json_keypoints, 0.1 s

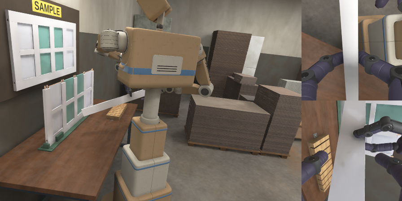R 313 -73 1035, 59 70 -40, 23 33 92, 65, tips 0 -41 146, 0 40 146. L 367 -3 1016, -22 -32 -92, -97 7 21, 11, tips 0 13 145, 0 -14 146. Base. Camera -992 567 1453, 83 -47 -30, -46 -88 11
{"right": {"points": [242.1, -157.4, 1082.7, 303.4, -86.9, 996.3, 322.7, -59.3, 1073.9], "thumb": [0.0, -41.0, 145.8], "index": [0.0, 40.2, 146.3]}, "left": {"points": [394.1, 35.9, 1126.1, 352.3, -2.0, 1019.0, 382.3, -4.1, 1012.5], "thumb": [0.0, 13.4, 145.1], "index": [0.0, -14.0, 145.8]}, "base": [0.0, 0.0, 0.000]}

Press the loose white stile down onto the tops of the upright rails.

{"right": {"points": [241.7, -156.3, 1083.5, 303.0, -85.9, 997.0, 322.4, -58.2, 1074.7], "thumb": [0.0, -41.3, 145.8]}, "left": {"points": [394.0, 35.9, 1127.5, 357.2, -2.5, 1019.4, 377.1, -3.9, 1015.1], "thumb": [0.0, -17.5, 127.0], "index": [0.0, 28.2, 115.9]}}
